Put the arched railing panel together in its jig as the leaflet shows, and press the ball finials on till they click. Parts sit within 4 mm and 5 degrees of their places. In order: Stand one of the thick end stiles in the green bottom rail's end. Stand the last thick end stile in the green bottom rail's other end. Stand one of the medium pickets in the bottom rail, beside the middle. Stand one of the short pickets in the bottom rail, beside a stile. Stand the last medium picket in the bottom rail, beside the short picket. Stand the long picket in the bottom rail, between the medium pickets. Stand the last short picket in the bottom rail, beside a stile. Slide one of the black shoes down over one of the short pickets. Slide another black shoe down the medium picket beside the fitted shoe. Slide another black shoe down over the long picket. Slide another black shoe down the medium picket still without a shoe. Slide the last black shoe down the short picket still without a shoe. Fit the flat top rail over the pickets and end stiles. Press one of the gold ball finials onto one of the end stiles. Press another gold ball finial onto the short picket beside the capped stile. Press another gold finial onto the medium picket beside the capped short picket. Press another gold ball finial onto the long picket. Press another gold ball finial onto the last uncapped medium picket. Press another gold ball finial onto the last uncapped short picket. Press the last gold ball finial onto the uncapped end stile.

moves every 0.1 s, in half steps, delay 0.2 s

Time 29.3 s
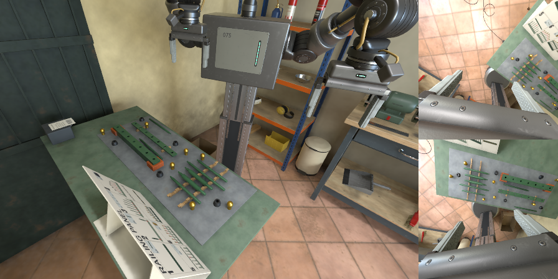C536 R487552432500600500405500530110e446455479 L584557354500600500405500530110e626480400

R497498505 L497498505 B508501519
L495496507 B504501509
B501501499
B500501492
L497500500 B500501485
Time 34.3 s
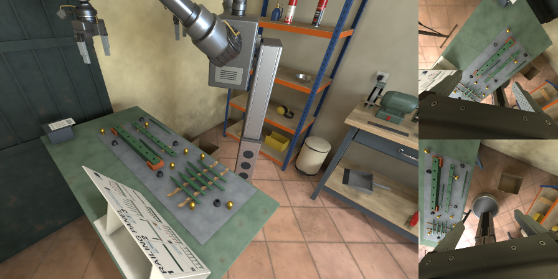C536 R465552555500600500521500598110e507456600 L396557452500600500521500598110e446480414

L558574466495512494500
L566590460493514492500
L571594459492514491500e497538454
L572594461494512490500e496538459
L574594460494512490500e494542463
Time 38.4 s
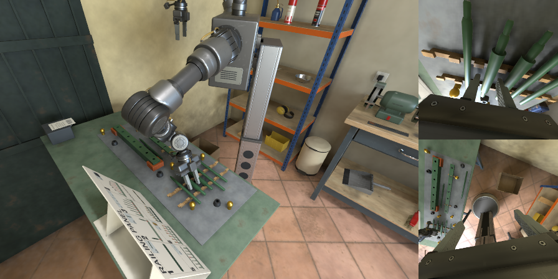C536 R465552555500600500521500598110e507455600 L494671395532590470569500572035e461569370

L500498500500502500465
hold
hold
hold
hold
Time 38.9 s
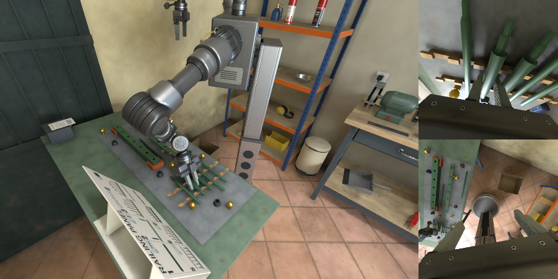C536 R465552555500600500521500598110e507455600 L494672394531590469570500572019e461569370

hold
L500480503
L494458508503500500500
L473440524508500503500
L452434542515502505500
L428442563524506509500
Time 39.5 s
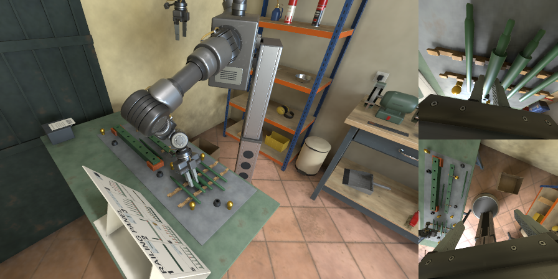C536 R465552555500600500521500598110e507455600 L493667395531590471570499572019e461567370

L414456575530508511500
L404468582535510512500
L401472584536510514500
L402474583536508514500e493472498
L404476584536508517500
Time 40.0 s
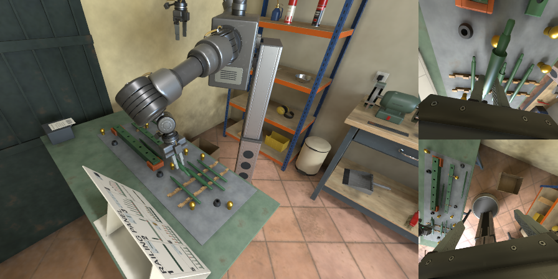C536 R465552555500600500521500598110e507455600 L474656412522597491574489566019e461557367

L402476586536508517500
L401476587536510517500
L401476584534510518500
L399478585536508519500
L401478584536508519500
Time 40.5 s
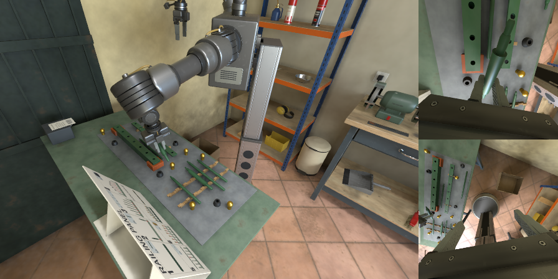C536 R465552555500600500521500598110e507456600 L450650432510598518581481556019e459553367

L404478584536508519500e480506517
L402476586535508522500e477510523
L401478584534508524500e476512524
L401478584534506524500
L398480584534506524500
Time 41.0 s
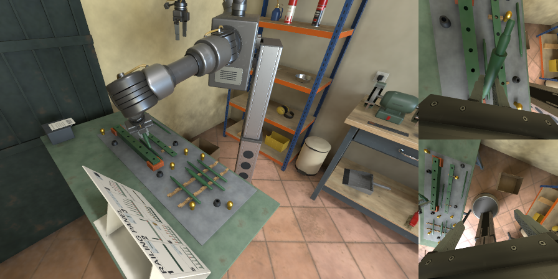C536 R465552555500600500521500598110e507456600 L426645453497589545588480544019e454555371

L401480584534506524500
L401482584534506524500
L402484583533506522500
L401486584532504525500e465538557
L402492583532504525500
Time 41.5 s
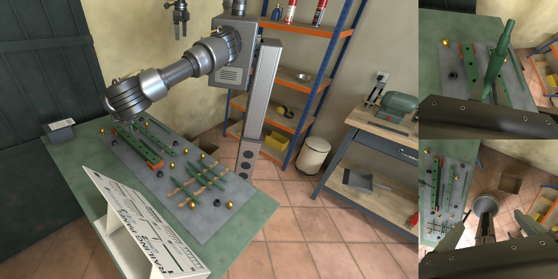C536 R465552555500600500521500598110e507456600 L402641473486571569593487533019e447561380

L403496580532502525500
L413502571527502522500
L429510559523500520500
L456522538515500514500
L482530516
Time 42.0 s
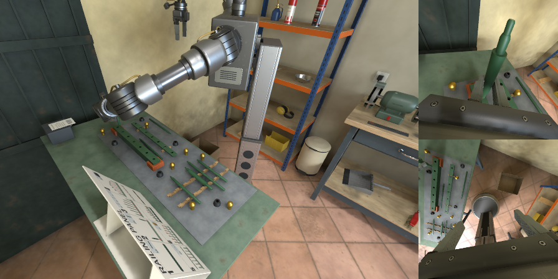C536 R465552555500600500521500598110e507456600 L381639490478550583596496528019e439572396

L495522504
hold
hold
hold
hold
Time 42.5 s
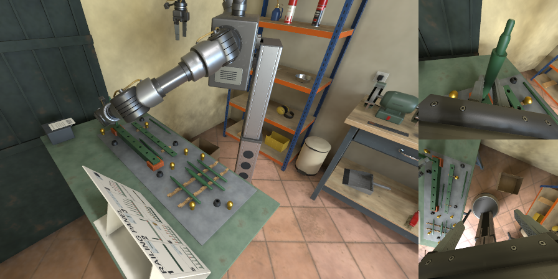C536 R465552555500600500521500598110e507456600 L375644495475544586596500528019e438579404

L502502499
L502506499
L504508499
L503510500
L503510500
L500512500
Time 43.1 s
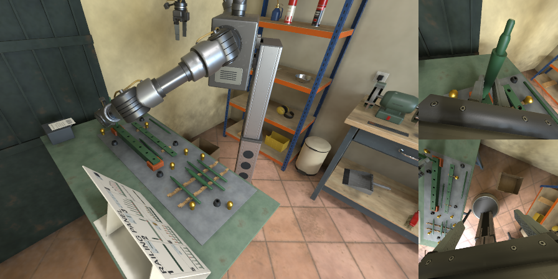C536 R465552555500600500521500598110e507456600 L375645495475544586596500528019e438580404

L502512499
L502512499
L503510500
L500512500
L500510500
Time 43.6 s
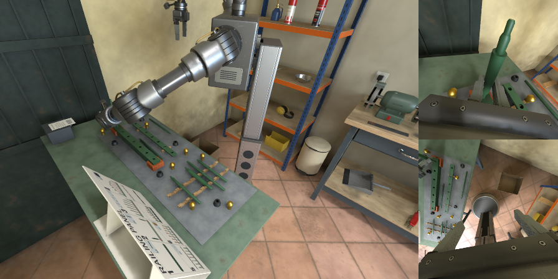C536 R465552555500600500521500598110e507456600 L375648495475543587596500528019e439582406

L502510499
L502510499
L502512499
L502512499
L502510499
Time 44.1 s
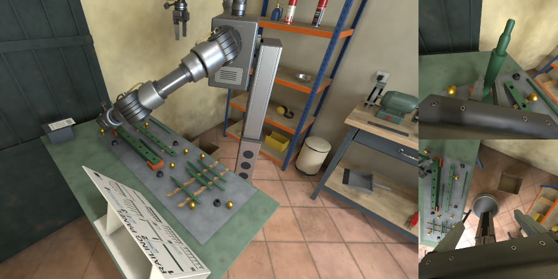C536 R465552555500600500521500598110e507456600 L375651495475544587596500528019e439584407

L500510500
L500510500
L502512499
L502510499
L502512499
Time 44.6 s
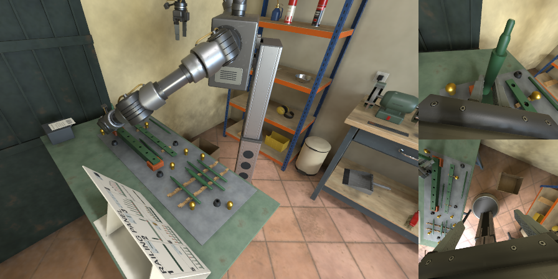C536 R465552555500600500521500598110e507456600 L375655495475544586596500528019e439585409

L502512499
L502510499
L502512499
L500498500
hold
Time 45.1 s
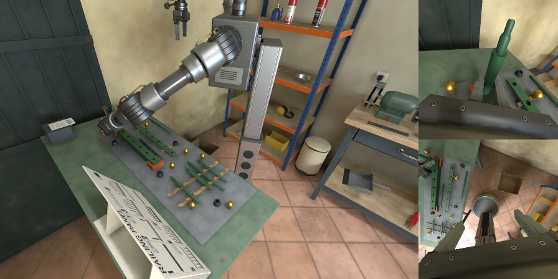C536 R465552555500600500521500598110e507456600 L375656495475543587596500527019e440587411

hold
hold
hold
hold
L500500500500500500513
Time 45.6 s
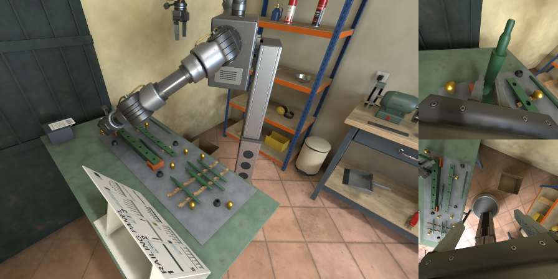C536 R465552555500600500521500598110e507456600 L375656495475544587596500527019e440587410

hold
hold
hold
hold
hold
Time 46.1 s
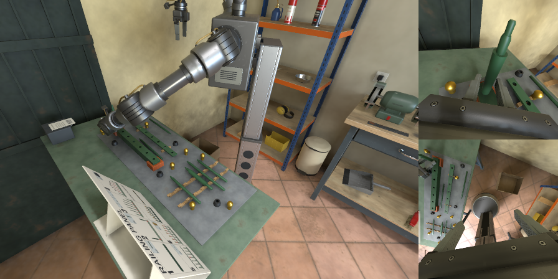C536 R465552555500600500521500598110e507456600 L375656495475544586596500528032e440587410

L505496490
L509488474
L523482453497500497500
L542480436489500491500
L565484425481500485500
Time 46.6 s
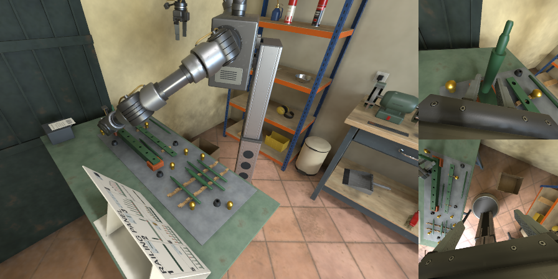C536 R465552555500600500521500598110e507456600 L376656494475544586596500528032e440586408

L581492426473500478500
L590502429469498474500
L592506435465498472500e512440444
L592506438465498472500
L590506439463498473500
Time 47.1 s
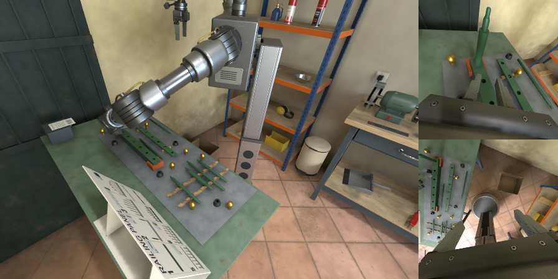C536 R465552555500600500521500598110e507456600 L392653477481560578595492530032e445575389

L592508438463496473500
L590506439465496475500
L592508438463496473503
L590506439463496473500
L592506441462494475500e495476497
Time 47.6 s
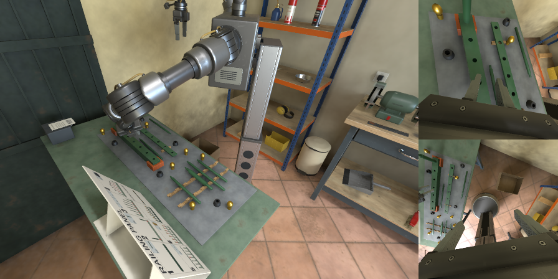C536 R465552555500600500521500598110e507456600 L411654463493581558592482536032e449564380

L590506442463494476500e493480501
L590506442463494476500e490486506
L590506439460494476500e488494511
L590504439462494478500e485496516
L590504439462494478500
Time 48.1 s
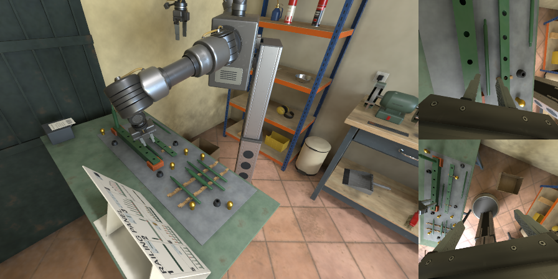C536 R465552555500600500521500598110e507456600 L436656448510595529585476548035e449559378

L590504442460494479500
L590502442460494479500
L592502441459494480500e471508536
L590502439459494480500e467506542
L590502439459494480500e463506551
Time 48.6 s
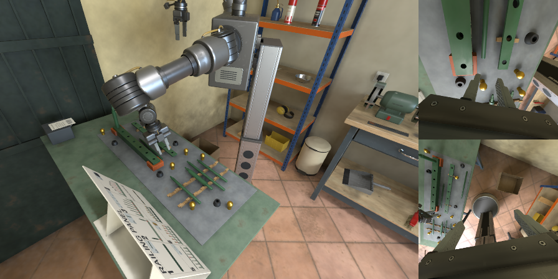C536 R465552555500600500521500598110e507456600 L455657435525597503578478558035e446560381

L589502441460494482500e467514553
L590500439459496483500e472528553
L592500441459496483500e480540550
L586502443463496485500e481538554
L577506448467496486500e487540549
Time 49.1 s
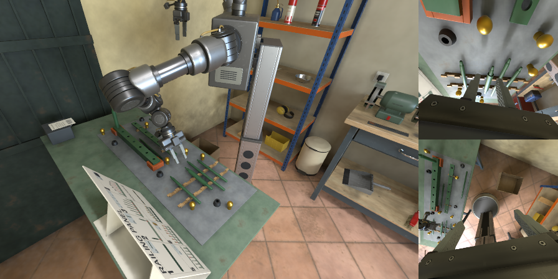C536 R465552555500600500521500598110e507456600 L480657419541586471572489569035e438563392

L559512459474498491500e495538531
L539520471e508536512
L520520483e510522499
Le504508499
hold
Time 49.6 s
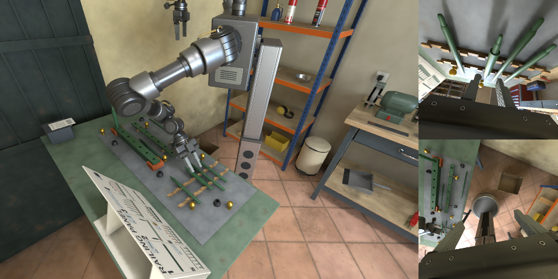C536 R465552555500600500521500598110e507456600 L496659407549573452570500572035e437572401

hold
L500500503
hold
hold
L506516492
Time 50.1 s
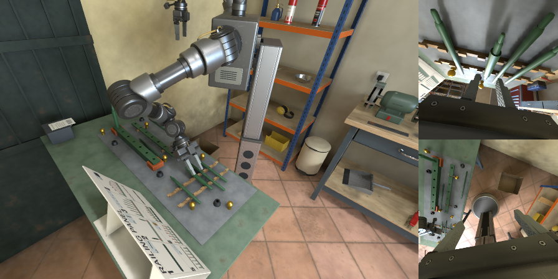C536 R465552555500600500521500598110e507456600 L497661406549573452570500571035e437573400

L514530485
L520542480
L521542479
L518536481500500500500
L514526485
